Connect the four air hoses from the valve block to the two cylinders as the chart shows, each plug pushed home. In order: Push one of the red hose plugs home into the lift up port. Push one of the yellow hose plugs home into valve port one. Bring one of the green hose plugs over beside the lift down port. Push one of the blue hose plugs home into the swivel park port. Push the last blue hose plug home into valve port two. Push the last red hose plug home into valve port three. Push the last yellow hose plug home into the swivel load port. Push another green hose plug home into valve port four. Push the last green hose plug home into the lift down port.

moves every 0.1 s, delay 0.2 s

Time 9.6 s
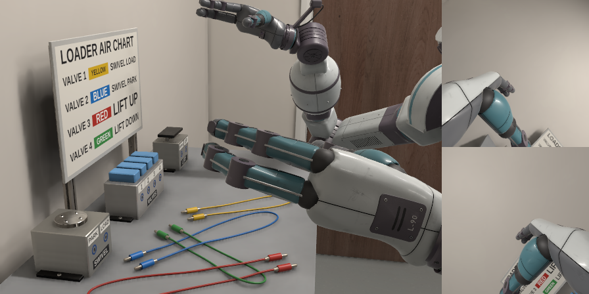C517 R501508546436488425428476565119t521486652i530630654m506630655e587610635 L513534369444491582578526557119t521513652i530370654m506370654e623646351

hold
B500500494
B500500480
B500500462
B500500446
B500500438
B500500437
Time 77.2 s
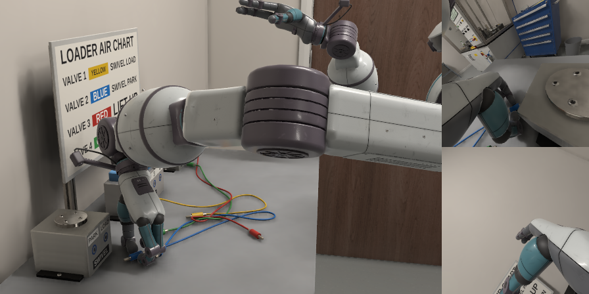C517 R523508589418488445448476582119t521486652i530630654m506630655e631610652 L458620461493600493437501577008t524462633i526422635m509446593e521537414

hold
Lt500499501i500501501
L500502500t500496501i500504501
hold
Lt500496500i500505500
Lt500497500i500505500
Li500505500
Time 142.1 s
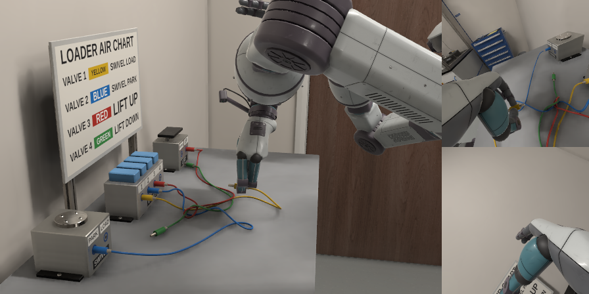C517 R523508589418488445448476582119t521486652i530630654m506630655e630610652 L509601505482598502504499600000t524455632i527430635m509445580e529508430

L474499462503501516500t504481490e507506457
L470503460499501511500e500521457
L467507458495501505500e500520466
L465509458492501499500e503511475
L467508461490502496500e504505483
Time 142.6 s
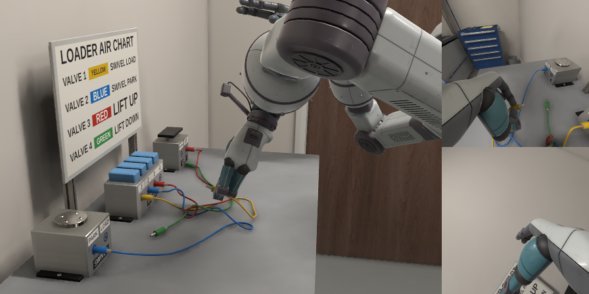C517 R524508589418488445448476582119t521486652i530630654m506630655e631610652 L495598487457590509507493600000t523455632i527430635m509445579e533508407

L470505467489501491500
L473505472488500488500
L473506475488499486500
L471508477488499485500
L465512481489499487500
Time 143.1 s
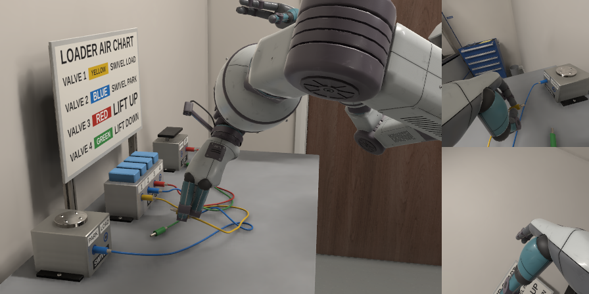C517 R524508589417488445448476582119t521486652i530630654m506630655e630610652 L479602467467594495509509599000t523455632i527430635m509445579e534513400

L461516486491499491500e487510525
L462517495494500495500
L466514503
L473508506
L479503505
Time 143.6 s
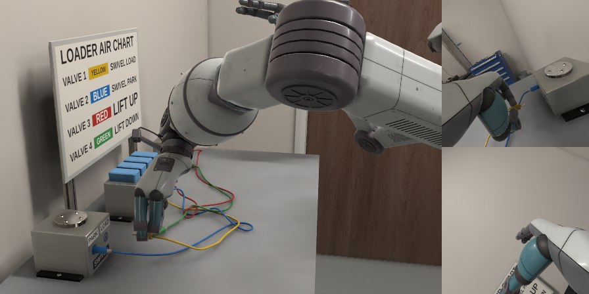C517 R523508589417488445449477582119t521486652i530630654m506630655e630610652 L462608457488597478510523597000t523455632i527430635m509445579e528518409

L488500503
hold
L500500500500500501500
hold
hold
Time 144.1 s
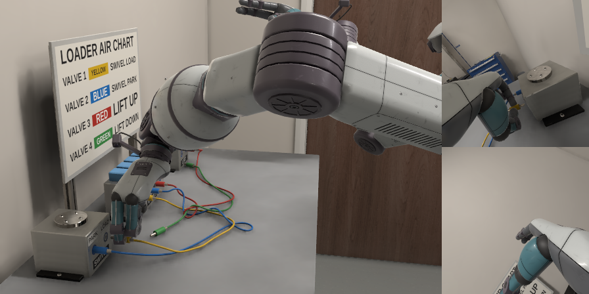C517 R523508589417488445448476582119t521486652i530630654m506630655e630610652 L453610459488597478511524597000t523455632i527430635m509445579e525521415

hold
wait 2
L498500501500499500500
L497500501500498501500
L496500501500498501500
L496500501
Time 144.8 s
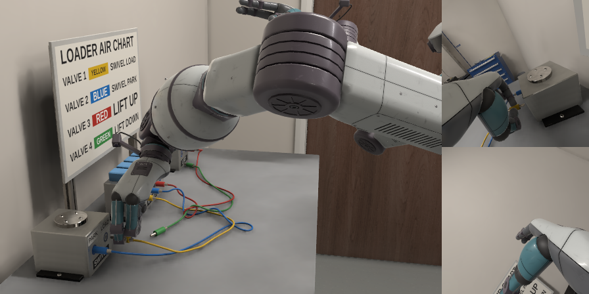C517 R523508589417488445448476582119t521486652i530630654m506630655e630610652 L452610459487597478510524597000t523455632i527430635m509445579e525521415

L497500501500499500500
L497500501
L496500501
L496499501t505481491i504519488
L497500501
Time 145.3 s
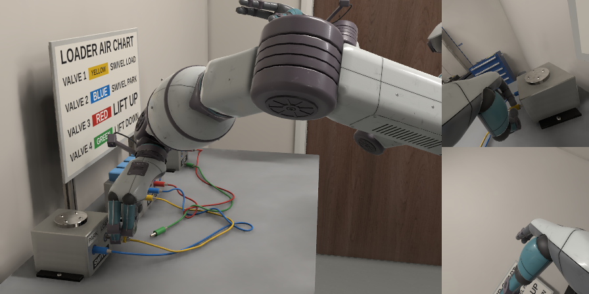C517 R523508589417488445448476582119t521486652i530630654m506630655e630610652 L451610459487597477507524597000t523455632i527430635m509445579e525522417

L496500501
L495500501
L495500501
hold
hold
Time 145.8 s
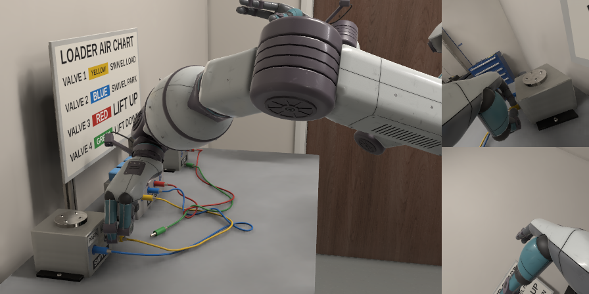C517 R524508589418488445448476582119t521486652i530630654m506630655e630610652 L449610460487596477507524597000t523455633i527430635m509445579e524523418

hold
hold
L500500500t503490496i502510495
L501501500t500499500i500501500
L503501500500501500500t500501500i500499500
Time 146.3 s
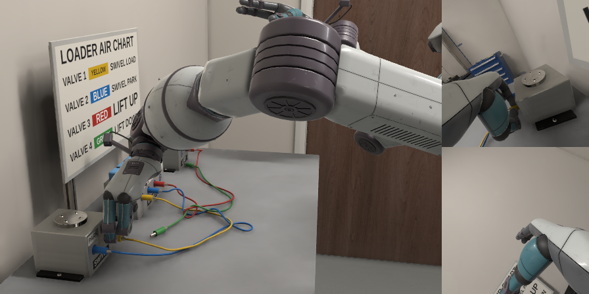C517 R523508589418488445448476582119t521486652i530630654m506630655e630610652 L449610460487596477507524597000t524455633i527430636m509445579e524523418

L505501499
L510501498500502499500t500501499i500500499
L514501498500502499500t501496499i501504498m500501514
L513501499500502500500t502488495i502511494m500501511
L508501499t502482491i503517490m500500505
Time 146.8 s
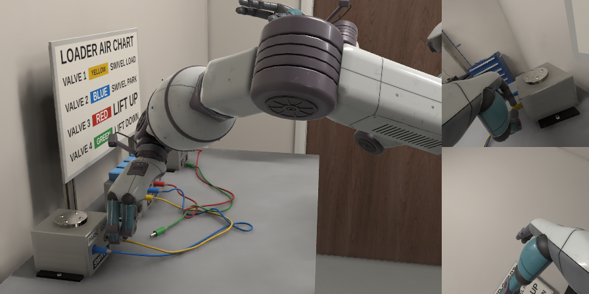C517 R523508589418488445448476582119t521486652i530630654m506630655e630610652 L451611460487597478510524597000t524457633i527428636m509445579e525522416

Lt501487494i502512494m500500496
L501500500500500499500t502486493i502512493m500500496
L500499501i501513493m500500496
L499499501t502485492i502514493m500500496
L497499501t503484491i503514492
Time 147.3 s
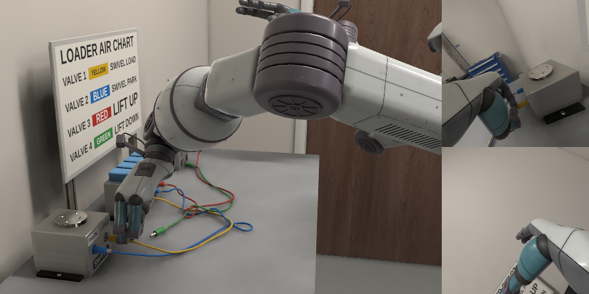C517 R523508589417488445448477582119t521486652i530630654m506630655e630610652 L454611459487597478511524597000t524452632i528433634m509446585e526521414

L494498502t502485492i502513492m500500497
L491498503t503483491i502516491m500499497
L489498503t504482490i504517490
L488498503t505481489i504518489m500499499
L487499502t505480488i504519488
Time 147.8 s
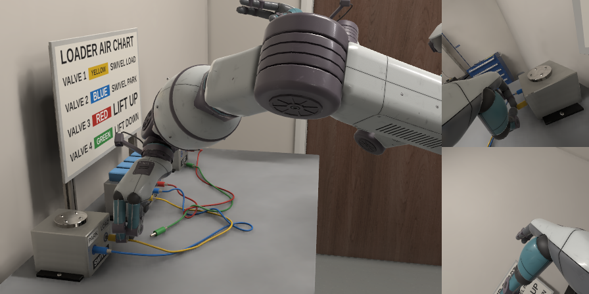C517 R524508589418488445448476582119t521486652i530630654m506630655e630610652 L453610460487597478511524597000t522451633i528433635m509445580e525521415

L486500503t506480488
L489500503i505520487
L489500503
hold
hold
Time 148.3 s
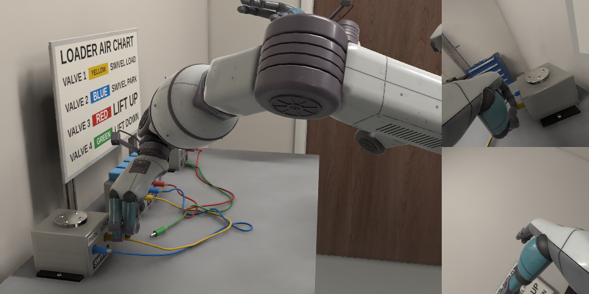C517 R524508589418487445448476582119t521486652i530630654m506630655e630610652 L452609460487597478511524597000t521450634i527433636m509445579e525522416

L494501502t506482489i504518488
L498501501t504494495i502507494m500501505
L499501501t503507500i500494498m500500507e501496502
L500500501t503512501i499489499m500502510
Lt502513502i498489501m500501509
L500498501t500502500i499497501m499500507
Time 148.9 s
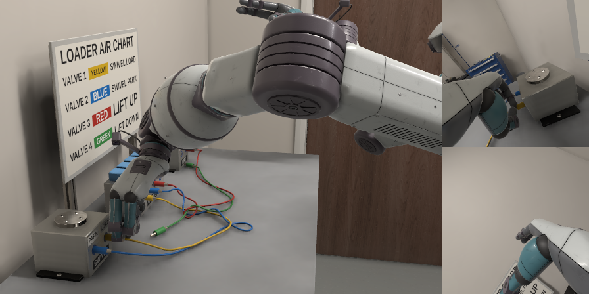C517 R523508589417488445448476582119t521486652i530630654m506630655e630610652 L452610460486597478511524597000t522451633i528432635m509445583e525521416

L503490502t500500499i500500501
L507479503t500501499i500499500
L516470501
L525467499
L527472500502497501500
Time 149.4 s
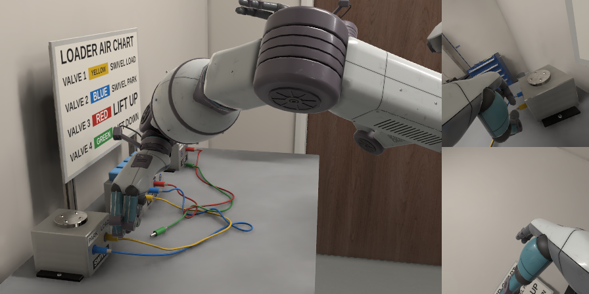C517 R523508589417488445448476582119t521486652i530630654m506630655e630610652 L453606461487597478511524597005t524460633i527423636m508446593e526518415

L523480505504493503500
L516489509506491506500
L511495511509490510500
L507499510511491512500e504498490
L505500509511492513500
